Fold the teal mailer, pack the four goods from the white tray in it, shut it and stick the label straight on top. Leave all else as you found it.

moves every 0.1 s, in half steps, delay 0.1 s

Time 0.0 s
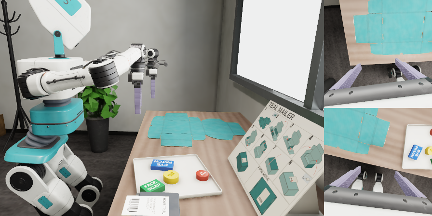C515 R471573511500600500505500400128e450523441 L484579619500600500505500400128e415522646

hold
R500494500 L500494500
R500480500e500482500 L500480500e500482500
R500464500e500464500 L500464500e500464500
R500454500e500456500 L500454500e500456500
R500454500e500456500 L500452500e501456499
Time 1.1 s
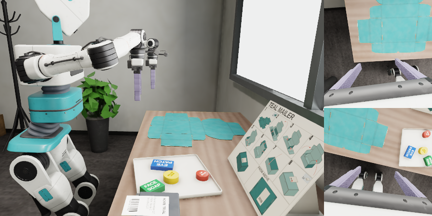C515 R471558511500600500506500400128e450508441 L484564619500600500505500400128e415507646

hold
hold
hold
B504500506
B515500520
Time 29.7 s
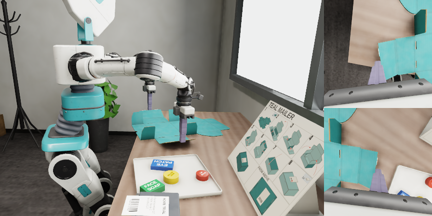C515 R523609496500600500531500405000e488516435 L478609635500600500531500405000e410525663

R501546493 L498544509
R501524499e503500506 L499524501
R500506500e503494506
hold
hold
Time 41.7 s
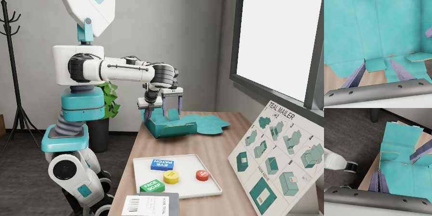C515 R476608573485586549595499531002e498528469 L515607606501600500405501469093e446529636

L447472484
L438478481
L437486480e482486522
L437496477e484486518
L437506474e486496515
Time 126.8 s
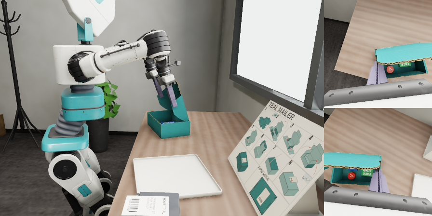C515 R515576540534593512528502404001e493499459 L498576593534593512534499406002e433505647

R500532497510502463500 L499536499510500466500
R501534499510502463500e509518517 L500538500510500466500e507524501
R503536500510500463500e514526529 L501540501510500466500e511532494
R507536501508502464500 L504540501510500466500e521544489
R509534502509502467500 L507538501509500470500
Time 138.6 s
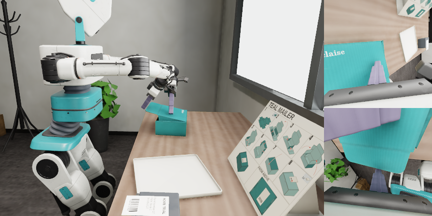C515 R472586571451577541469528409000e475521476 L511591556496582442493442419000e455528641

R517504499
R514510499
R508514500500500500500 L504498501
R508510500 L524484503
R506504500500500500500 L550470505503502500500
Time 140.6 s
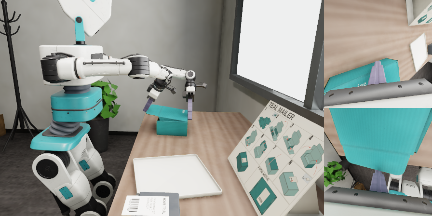C515 R475592572464585538475531408000e475518477 L539601563496585447489447416000e470533616

R573516489495504458500e496450502
R589508487497504459500e496460499 L479502497
R600504483496504461500
R608506480496508463500
R497502500500500503500e501506499 L496506499500502503510
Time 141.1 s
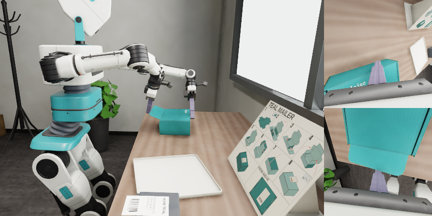C515 R479594572483592536485533407000e474511478 L543600563501585447489447416000e470532615

Re503514497 L490508499502502504505
L492502500
hold
R508498500500502497500
hold
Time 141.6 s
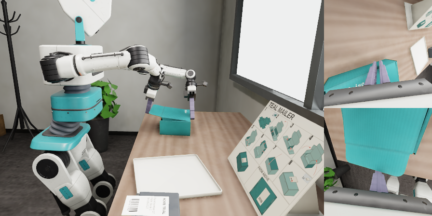C515 R478594572479591536484533407000e474512478 L542600563501585447489448415000e470532616

hold
R507498498502502507500 L499496499499504507500
R506496500502504515500 L503490497499508510500
R503496500502504521500 L507488495500508511500
R499494501504504525500 L501480496500506508500
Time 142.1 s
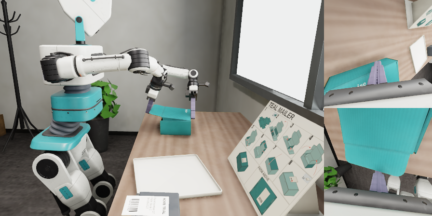C515 R479593572471588537479532408000e475516477 L544599563494585447489447416000e474532603

R493494505506504532500 L493472496
R493492507504504537500 L489472500
R495492506504504537500e495540523 L480482504
R494498503504504531500 L478496504
R496510502504502520500 L485510502
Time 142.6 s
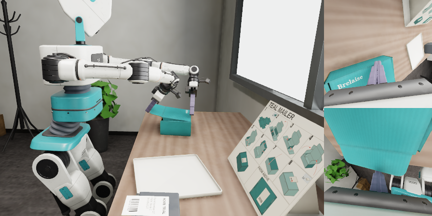C515 R477592573448575542467527410000e474526481 L540594563492585448489447416000e472530609

R499520501500500508500 L494518500499502501500
R501528501
R504534501498502496500
R508536500498502487500
R511536497498500482500
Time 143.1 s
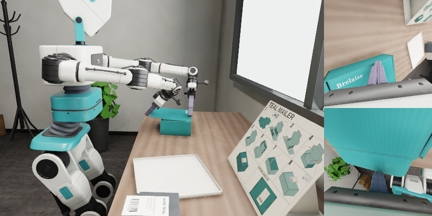C515 R476598573445572542465526410000e473533484 L539596563491584447489446416000e472531611

R514538497496500478500
R517536496496502475500
R521530495496502475500e505480491
R524528495496500475500e503474494
R525526493496500475500
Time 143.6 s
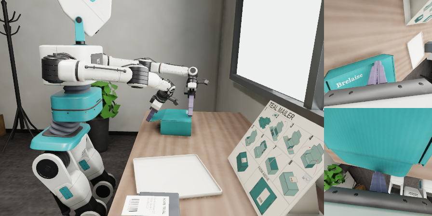C515 R479607573462584540472531409000e474529481 L539596563491584447488446416000e472531611

R524522495496502478500
hold
hold
hold
L504488498
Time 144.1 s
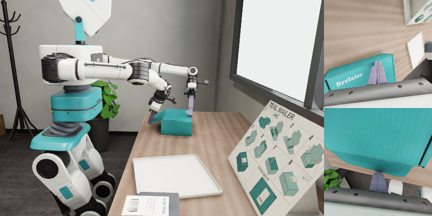C515 R481610573470587539474532409000e474527481 L539596563491584447488446416000e472531611

R508500497 L511476497501500499500
R506486497500500506500 L524478498502498491500
R503470497502500515500 L534490499505498483500
R504466498502500515500 L540496498505498477500
R506466500502500513500 L537500499505498480500
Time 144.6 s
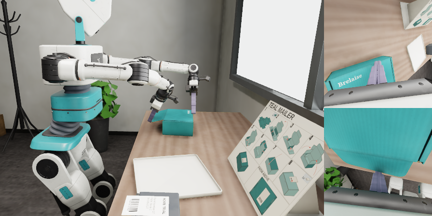C515 R481606573464584540472531409000e474527481 L545592562499586450485450415000e472529611

R503468500502500510500 L520512499504498487500
R503470500502500510500 L503528500
R503470500500500508500 L496538502e497512506
R500472500502500507500 L496534502
R500482500502500504500 L496518502
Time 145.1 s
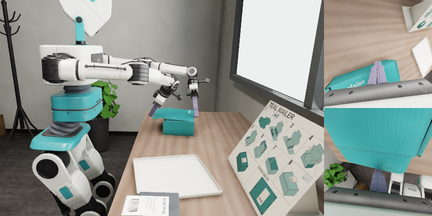C515 R482597573456580541469529409000e474527482 L548599563506587452482453414000e471531613

L497506500
L497504500
hold
hold
hold
R501508499498498482500e502470486 L499508499
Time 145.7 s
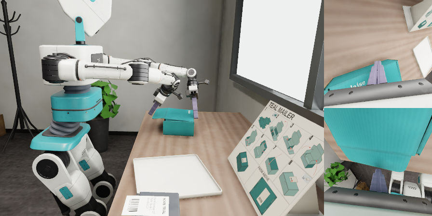C515 R482596573455579541469529410000e474527482 L548599563507587451482453414000e471531614

R503516497494498462500 L499512499
R503516497494498456500 L499510499
R504514498494498459500 L500510500
R507512498494500462500
R508510497496500469500
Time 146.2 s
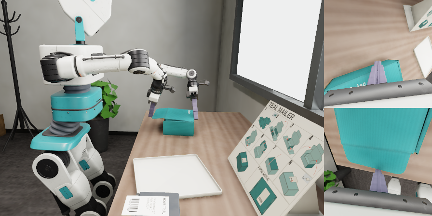C515 R482600572484592537481534408000e475515479 L548601563506587451482453414000e471532613

R511504497498498482500
R515498498498500493500
R520492499
R527488498 L497502500
R532484494
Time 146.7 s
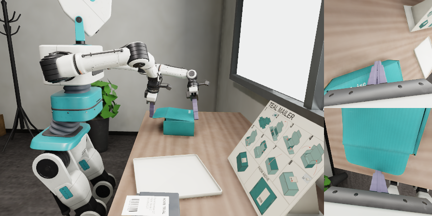C515 R484600572494593535486534407000e474509480 L548601563507587451482453413000e471532612

R538482494e499492499
R545482493e500496500 L493502499500502503500
R546486494
R544490494
R539492493
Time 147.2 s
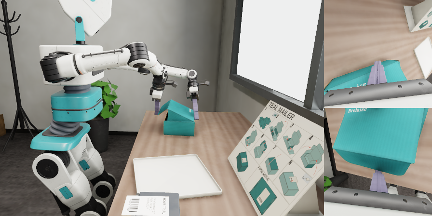C515 R492596571494593535485534407000e474509480 L549601563507587451482453413000e471532612

R527494495
L493502499
hold
hold
R524498498500500497500
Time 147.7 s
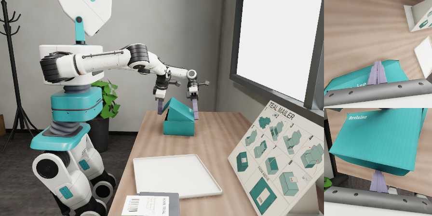C515 R496595570494593535485534407000e474510479 L548601563507587451482453414000e471532612

R542498495498498493500
R547500497500500492500
R544500497498500490500
R542502495500500489500
R538502497500500489500e499498507
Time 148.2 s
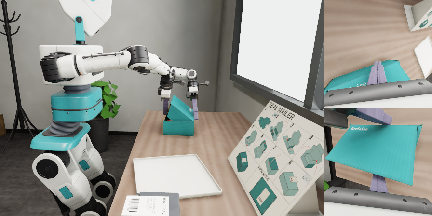C515 R506595569501594534489534407000e474512481 L548601563507587451482453414000e471532613

R525510496500500492500e499498504
R511516497500500492500
R506520497498500493500
R503520497500500494500
R503514497
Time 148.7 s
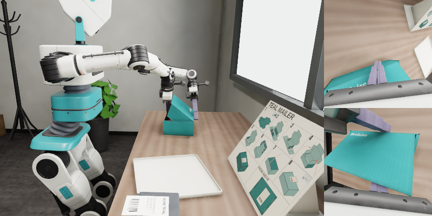C515 R509598569508594533491534406000e474511482 L548601563507587451482453414000e471532613

hold
hold
hold
L504464501
L506426503497500503500
L482412505496500507500
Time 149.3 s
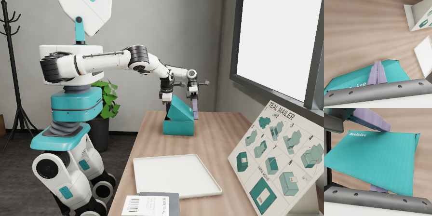C515 R510599569509594534492534406000e474512482 L548599563506587451482453414000e471531612

L451426506493500513500
L432432508489500517500e474470563
R499502501499500499500 L424438506489502517500e473474562
R499502501498500493500 L431456504492502514500e474488552
R499502501498502487500 L442478504492500512500e476498543
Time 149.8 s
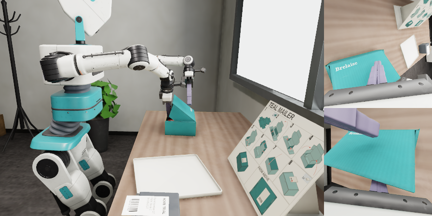C515 R510599569509594533492534406000e474511482 L535578564497584446487446417000e466522625

R497500503498502485500 L456504506496500507500
R497500503498500485500 L468524506
R497502503498500487500 L473530502
R496502502498500487500 L478528504
L476536502
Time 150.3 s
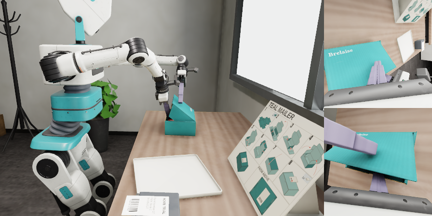C515 R509600569523592531495533406000e472504485 L524578565493582443490442419000e459524635

R501494501 L479536502
L482532502
R503494500500500497500e500500497 L483530504
R498486496498500487500e496484499 L487522502
R493474490496502478500e490464499 L492516500
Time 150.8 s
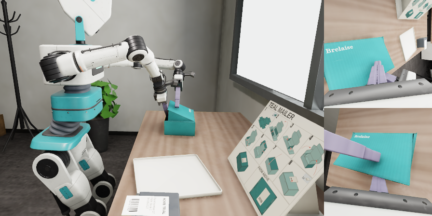C515 R508600569526591531497533406000e471503485 L520585566493582443490442419000e457526638

R481456482496500478500e488454486 L493514502
R472448471498500485500 L494512500
R480450454497502489500 L494516500
R493458439494502492500 L493520502
R521478421491504489500 L492524500
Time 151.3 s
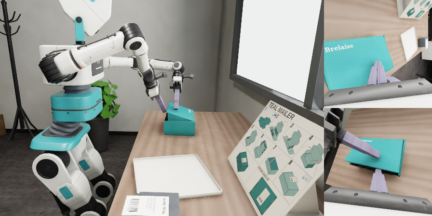C515 R503588563540587529502531405000e468491480 L518587566493582443490442419000e457527638

R539498414488504486500e491476462 L494518503e497498503
R545504413488506486500e493482469 L499488507501500499500
R542506419488506486500e496490469 L506462517503500494500
R530516444493504490500e502504480 L513466545508498483500
R517526470497502494500e512522484 L516486577514496473500
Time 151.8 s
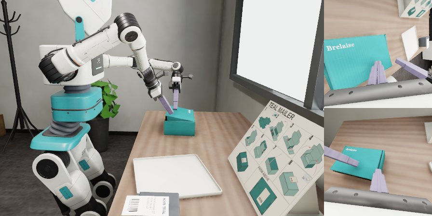C515 R513586541552583520501522403000e466485469 L518586568494582444489443418000e455526640

R507532487497500497500e519538485 L515498596516494465500
R501532496 L513502601517494461500
R500520500 L513504604518494462500
L514502603518494462500
R500502500 L514504597517494464500
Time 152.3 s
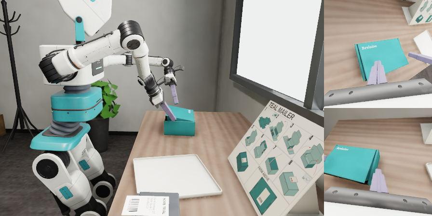C515 R515593537554582518501520402000e469492466 L522585593524587458478462410000e438523655

L510508586516494468500
L507518558509496478500
L504528528504498490500
L502536510
L500538503
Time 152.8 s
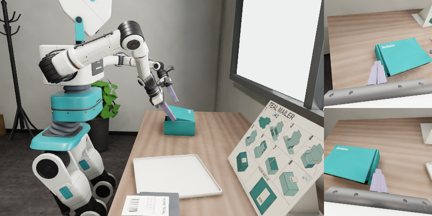C515 R515593537554582518501520402000e470492466 L524589612547583469475478406000e423524661

L500524500
hold
hold
L500498500
R500504500 L500502500
R503522503 L498520496501498499500
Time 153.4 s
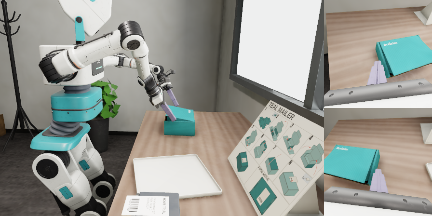C515 R515594537554582518501520402000e470492466 L524594612547583469475479406000e423526661

R506542503500498500500e515542498 L497540489501496499500
R507548504500496500500e518556489 L498548487501496499500e510504493
R507544504500496500500 L498544487500496500500
R505528507 L498526487
R502512513 L495514487
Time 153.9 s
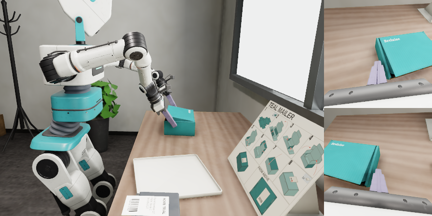C515 R516604538553582519503520402000e473503466 L523604610548583471478479405000e426527660

R501502514 L497502486
R500500511501500501500 L500498489501500501500
R509490505502500513500 L507490490500500511500
R514478502502500524500 L512478490501500523500
R517472505504500528500 L517472491502502527500
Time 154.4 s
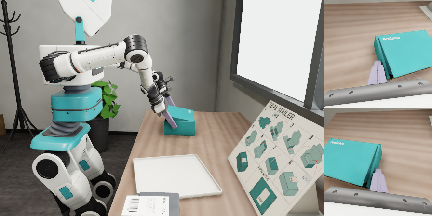C515 R517604540550584518502520402000e473503468 L523604608546585472480479404000e428527659

R517470505507498528500 L517472491503502530500
R517470505507498528500 L518472492501500528500
R520472505507500528500 L519472491501500528500
R520476505507500528500 L521474492501502528500
R521476503505498527500 L522476491501502528500
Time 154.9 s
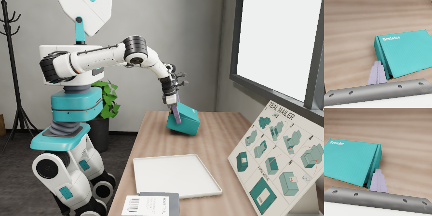C515 R523597539523595521495522403000e474507463 L529597607518595475486478404000e448524648

R524476503505498527500 L522476491501500528500
R523478505505500527500 L524478492501500528500
R520482505505500524500 L522482491500500524500
R519486504505500521500 L521484492501500520500
R514488505505500518500 L515486492501502517500
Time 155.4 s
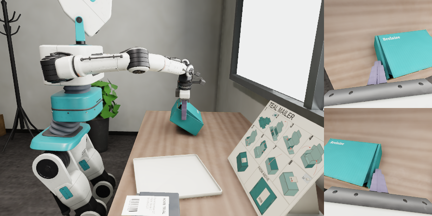C515 R529592539499597523490523403000e475516474 L535592607494597477493477403000e465523626

R507492507505500510500 L508490491499502510500
R502496507503500500500 L501496493499500501500
R493500507501500490500e502480469 L493502496497500492500
R485504508501500482500e504466446 L486506495496500483500
R479508508501500479500e499460445 L480508495495500479500e444492596
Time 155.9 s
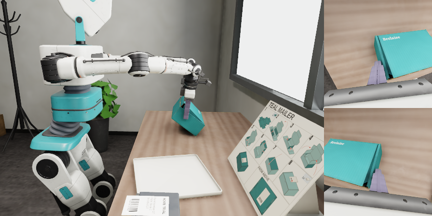C515 R529592539497597523489523403000e475515472 L535592607492597478493477403000e464523629

R479512508500500476500e497464453 L477512495495502476500
R478514509499500472500 L476514497495502473500
R475514509499500472500 L476516497493500472500
R476514508499498472500 L477518495493500472500
R479518508500498470500 L480518495493502472500
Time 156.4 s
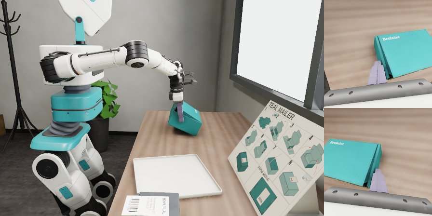C515 R524596539518596521494522403000e474507465 L530596607513596476488478403000e450523646

R479520508500500470500 L480520495495502470500
R478520509499500472500e494476519 L481522496495502470500
R481520509499498472500e501500514 L483522498493502472500
R483524509500498473500e506520505 L484524496495500473500
R485518505500498476500e508532500 L487518499496500475500
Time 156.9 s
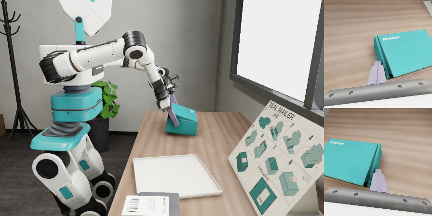C515 R519602539544588519501520402000e473500467 L525602607539588473481479404000e432526657

R490502493 L493502510497502486500
R495476485501498496500 L501478520
R499444483501500499500 L502446518
R495422487e481444477 L500426506499500501500
R491418486497500506500e475436480 L498428485496502507500
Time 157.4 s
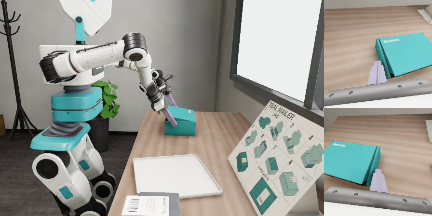C515 R517596537554582519504521402000e471496462 L523596610549582471478479405000e423525661

R485426481495502512500e474442478 L497444462494504516500
R480442468492504517500 L496466436488504525500
R473452461490506523500 L492486417484504532500
R469456457488506525500e490486488 L493494407483506533500e575492460
R466458457488506525500e483480474 L492496405483506533500
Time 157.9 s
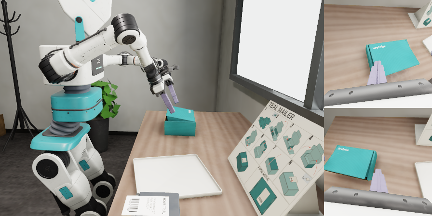C515 R511579529542590512498514401000e465485455 L522585595530587461481465408000e437523655

R467458456490504523500e483480477 L492494405483506536500
R466456457488504525500e486484479 L491492404482506535500
R466456457488506525500e488488483 L492492405482506535500
R470462462490506523500e490490488 L493494420486506530500
R484478479 L497496453491504516500
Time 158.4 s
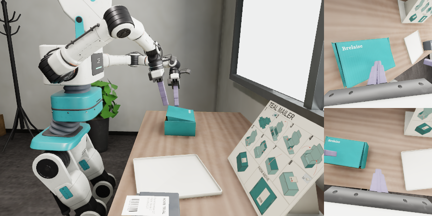C515 R503568518523597501492503400000e462481449 L520584571501584446490447416000e453523643

L498500487
L499500501
hold
R501502499
hold
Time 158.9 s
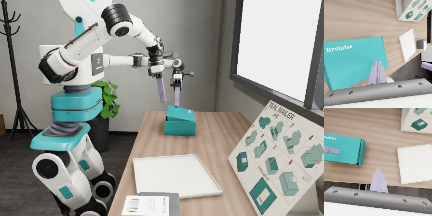C515 R501565515518598499491500400000e461481449 L519583565494582443492443419000e457524638

R501502499 L500500503
R503502497
L501500501
hold
hold
